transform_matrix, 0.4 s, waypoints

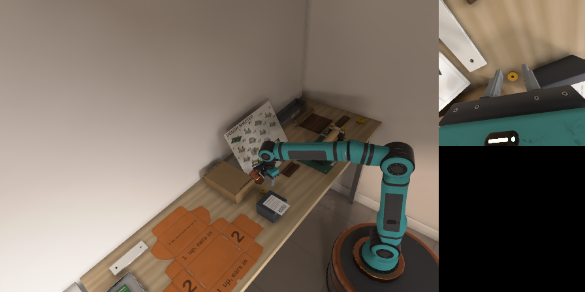R 687 19 68, -1 0 -100, -85 53 0, 41. Base. Camera 349 1047 1269, 39 -66 -64, -90 -41 -13
matrix: -0.528 -0.849 -0.006 0.687 -0.849 0.528 0.000 0.019 0.003 0.005 -1.000 0.068; gripper: 0.041
base: 0.000 0.000 0.000

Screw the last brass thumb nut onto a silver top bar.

matrix: -0.335 -0.942 -0.003 0.713 -0.942 0.335 0.006 0.052 -0.005 0.005 -1.000 0.042
